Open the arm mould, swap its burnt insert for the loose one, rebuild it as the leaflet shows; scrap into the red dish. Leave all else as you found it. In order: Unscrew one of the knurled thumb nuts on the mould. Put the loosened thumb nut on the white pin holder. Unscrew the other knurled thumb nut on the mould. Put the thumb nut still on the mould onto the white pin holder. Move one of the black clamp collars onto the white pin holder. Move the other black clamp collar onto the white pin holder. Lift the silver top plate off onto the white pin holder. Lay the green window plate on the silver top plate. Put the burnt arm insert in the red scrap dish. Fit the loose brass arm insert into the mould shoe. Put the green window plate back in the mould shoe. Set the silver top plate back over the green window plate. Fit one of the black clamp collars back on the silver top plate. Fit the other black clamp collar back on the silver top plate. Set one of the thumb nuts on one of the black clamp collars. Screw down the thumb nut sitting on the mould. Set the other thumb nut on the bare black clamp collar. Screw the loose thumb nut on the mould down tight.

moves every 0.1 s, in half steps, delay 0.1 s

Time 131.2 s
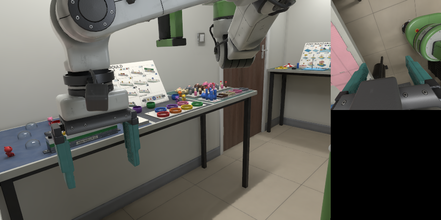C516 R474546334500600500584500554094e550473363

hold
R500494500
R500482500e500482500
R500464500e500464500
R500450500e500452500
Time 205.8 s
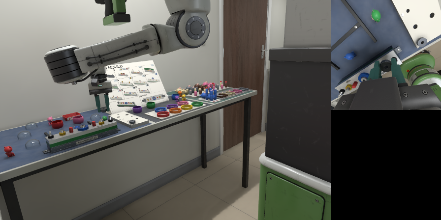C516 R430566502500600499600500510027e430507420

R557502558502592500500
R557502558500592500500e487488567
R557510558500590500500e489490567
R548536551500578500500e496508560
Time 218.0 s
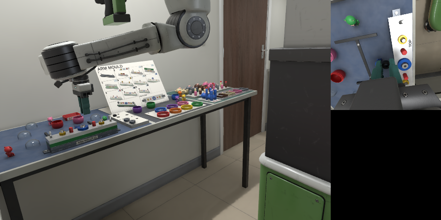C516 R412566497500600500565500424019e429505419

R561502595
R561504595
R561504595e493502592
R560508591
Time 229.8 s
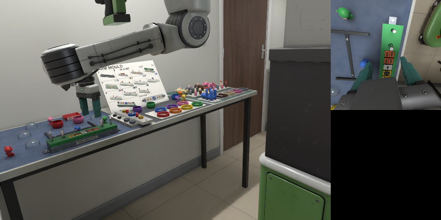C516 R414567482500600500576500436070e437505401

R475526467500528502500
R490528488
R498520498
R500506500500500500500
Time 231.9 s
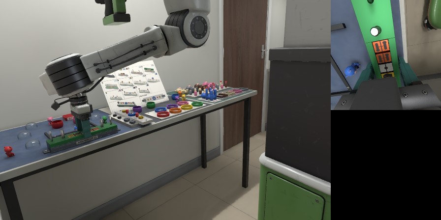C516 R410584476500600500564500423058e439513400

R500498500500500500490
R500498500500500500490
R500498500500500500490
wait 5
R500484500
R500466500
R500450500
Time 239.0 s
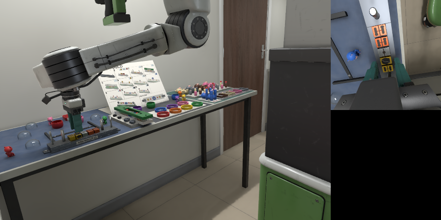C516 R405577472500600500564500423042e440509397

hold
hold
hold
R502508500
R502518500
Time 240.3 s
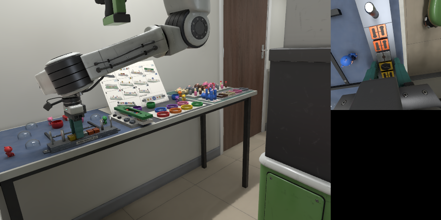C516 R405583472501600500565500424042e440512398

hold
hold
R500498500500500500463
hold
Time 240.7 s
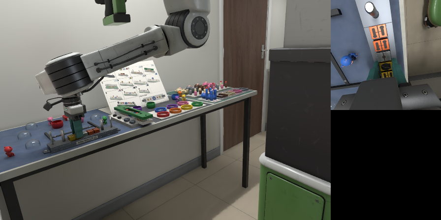C516 R405583472500600500564500424030e440512398

hold
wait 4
R500488500
R500474500
R500452500e492468499
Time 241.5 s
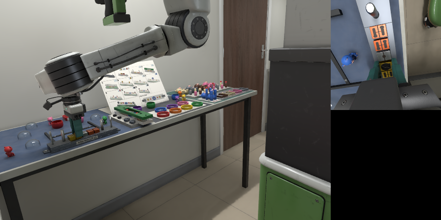C516 R405580472500600500564500424029e440511398

R500434500
R500422500
R502426500
R500444500
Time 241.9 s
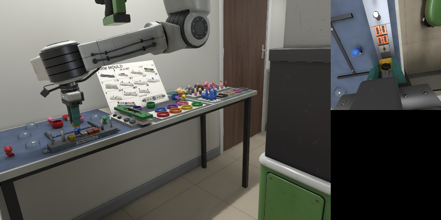C516 R405564472500600500564500424029e439503396

R500464500
R500482500
hold
hold
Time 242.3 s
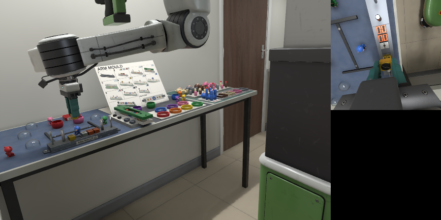C516 R405561472500600500564500424029e438501396

hold
hold
hold
R500500500
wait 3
B501500500
B505498500
R502500500 B510496500
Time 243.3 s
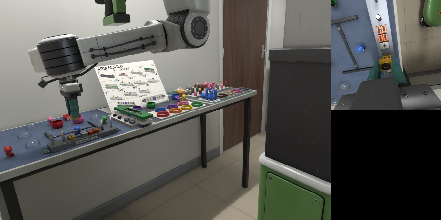C516 R405561473500600500565500424029e438501397

B515495500
B520493500
B525491501
B529490501
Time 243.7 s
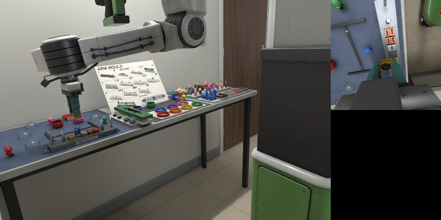C516 R403561481500600500565500424029e436501406

B533489501
B536487500
B538486500
R500498500 B540486501
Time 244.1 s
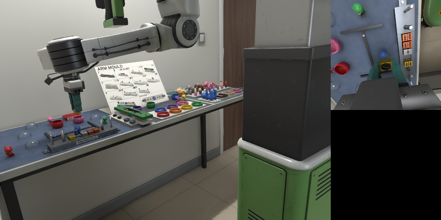C516 R399561497500600500565500424029e432501422

B542485501
B543485501
B543485501
B542485501
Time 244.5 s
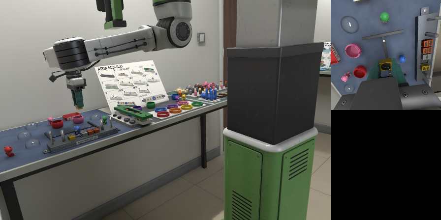C516 R393561516500600500565500424029e427501441

B540485500
B538486500
B536488501
B533489501
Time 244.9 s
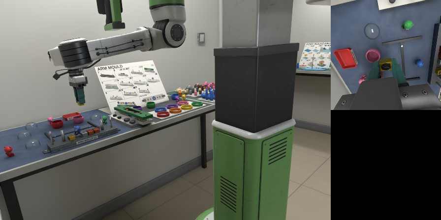C516 R388561535500600500565500424029e423501458

B529490500
B525491500
B520492500
B515494500
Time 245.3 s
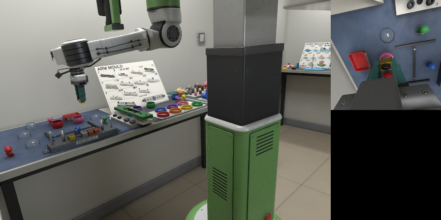C516 R386561545500600500565500424029e420501469

B510497500
B505499501
hold
hold
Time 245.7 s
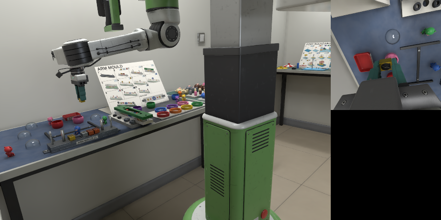C516 R385561547500600500565500424029e419501472

hold
R493498503500488500500
R486500508500472500500
R473500516500448500500
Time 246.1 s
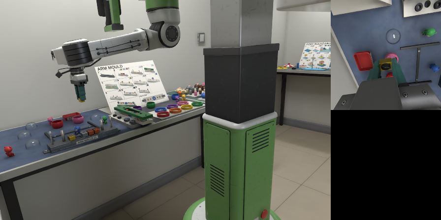C516 R384561548500600500572500431029e419501473

R464500522500428500500
R457502525500416500500e481500537
R455502527500412500500
R454500529500410502500
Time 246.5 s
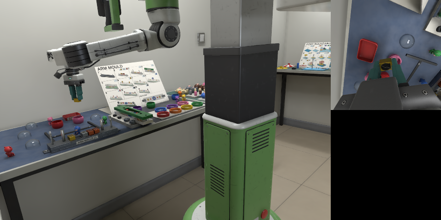C516 R375562553501600500598499481029e415502480

R454502529500410502500
R455510527500410500500e484508546
R455520525500414500500e486508544
R464542520500430502500
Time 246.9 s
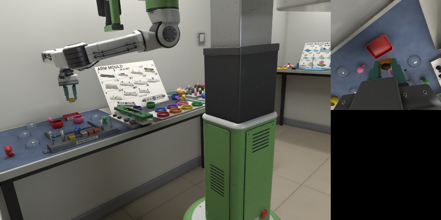C516 R365564558501600500590499544029e412504490

R477560514500452502500
R489558506500476500500
R496540501500492500500
R500518500
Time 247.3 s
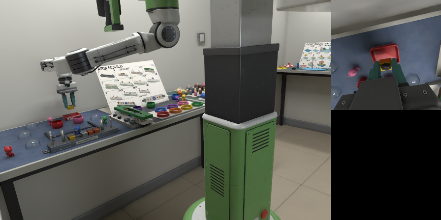C516 R362575560500600500577500564029e412511494

hold
hold
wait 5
R500512498
R501526494
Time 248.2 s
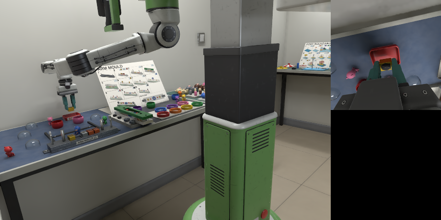C516 R362578560500600500577500563029e412511494

R501534494
R500532498
R502530500
R502528500500500500510e501508504
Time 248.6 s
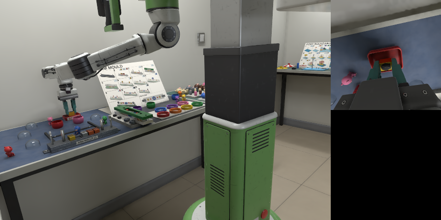C516 R362584559500600500577500563029e413515495

R500516498500500500508
hold
hold
hold
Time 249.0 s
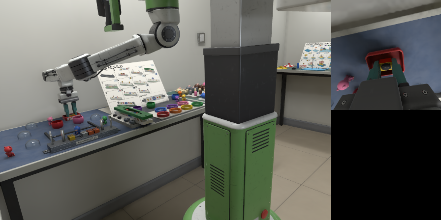C516 R362586559500600500577500563039e413516495

hold
hold
hold
hold
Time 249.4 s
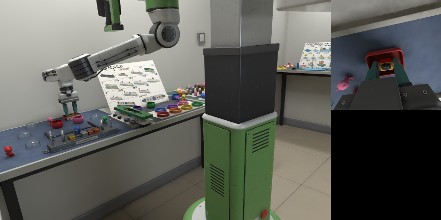C516 R362586559500600500577500563037e413516495

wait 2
R500482500
R500462500
R500432500
R505412497500498500500
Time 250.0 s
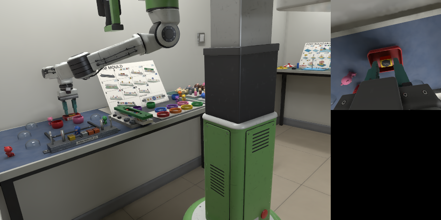C516 R362579559500600500577500563037e412512494

R520404481500494500500e501452462
R537416464500488500506e510458443
R556446445500482500500e526480421
R573476432500478500500e538500411
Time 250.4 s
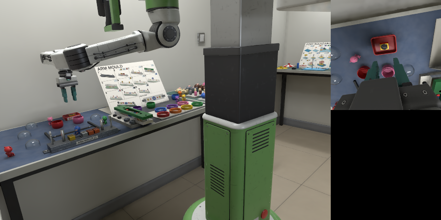C516 R369562552499600500572500569037e414504483

R578494424500478498500e546510411
R573498430500478498500e549512419
R558502445500484498500e541512440
R539502464500490498500e527506464
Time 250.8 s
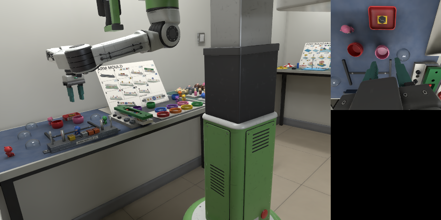C516 R384561539499600500561500579043e424507466

R519502483500494498500
hold
hold
hold
hold
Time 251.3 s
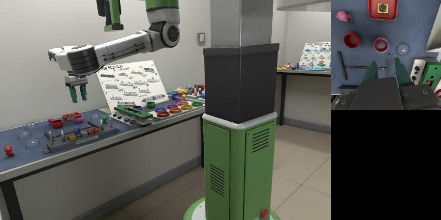C516 R387561536500600500559500581043e426507464

hold
B500496500
B499490500
B498483500
B498476500
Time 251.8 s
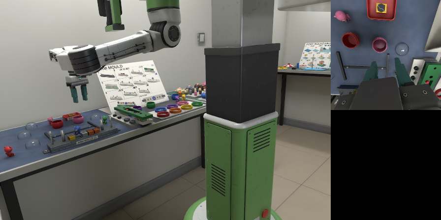C516 R389561538500600500559500581043e430507466

B497470500
B497464501
B496458501
B495452500
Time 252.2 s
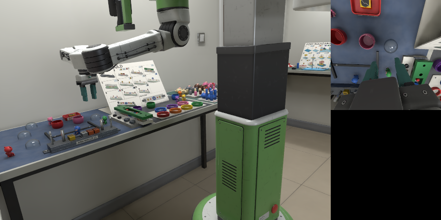C516 R401561544500600501559500581043e443507473

B495447500
B495443501
B495440501
B494437500
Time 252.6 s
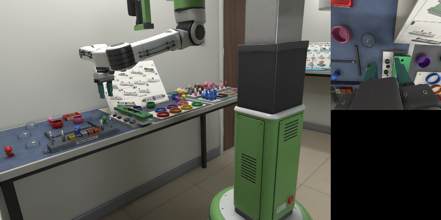C516 R423561555500600500559500581043e465507484

B493435500
B493434501
B494433501
B494433500
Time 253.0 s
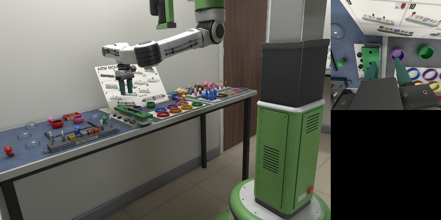C516 R448561569500600500559500581043e491507498

B494434500
B494436501
B494438501
B494441500
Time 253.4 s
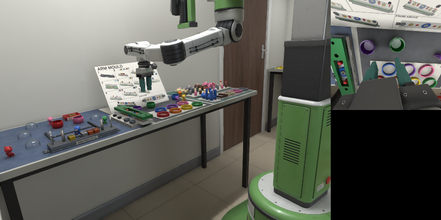C516 R473561582500600500558500581043e516507511

B495445500
B496449501
B496454501
B496460500
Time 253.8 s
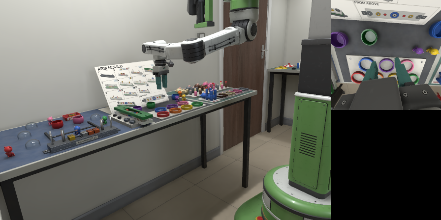C516 R494561593500600500558500581043e536507522

B496466500
B497472500
B498479500
B499486500
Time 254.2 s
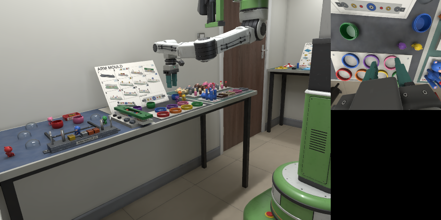C516 R507561600500600500558500581043e547507528

B500493500
hold
hold
hold
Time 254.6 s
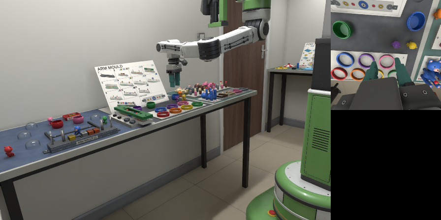C516 R509561601500600500558500581043e549507529

R502500502
R503500515500494502500
R506500534497486506500
R508498565496474509500
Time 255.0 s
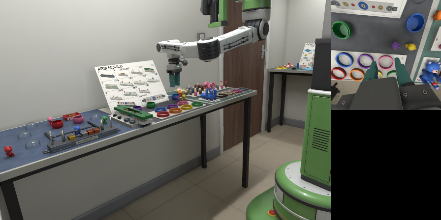C516 R510561606497600499552502585043e547507531

R512498588496464511500
R516500603495458513500
R515500606495454515500e452496597
R508500609497454516500e456496606
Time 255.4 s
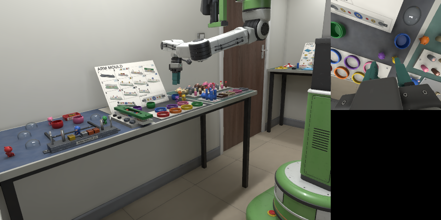C516 R512561625490599494527508596043e538507548

R497500607499452516500e463498611
R478500606501452514500e471500611
R463500601503452515500e480502610
R448502596506452513500e487498605
